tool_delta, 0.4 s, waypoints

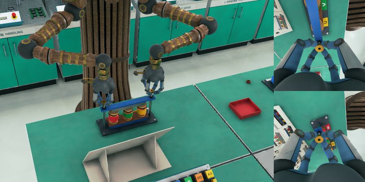R -118 1252 1345, 0 100 0, 68 0 73, 25, tips 0 -23 178, 22 -1 178, 0 22 178, -23 0 178. L 161 1253 1461, -1 100 0, -85 0 53, 25, tips 0 23 178, 23 0 178, 0 -22 178, -22 1 178. Base. Camera 1478, 4 65 76, 100 -6 0

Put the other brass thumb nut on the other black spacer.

R500500517500500500485t500509495i485499492m500486492r516501492 L498498516500500500485t500490495i486500493m499514493r515501492 B500500500
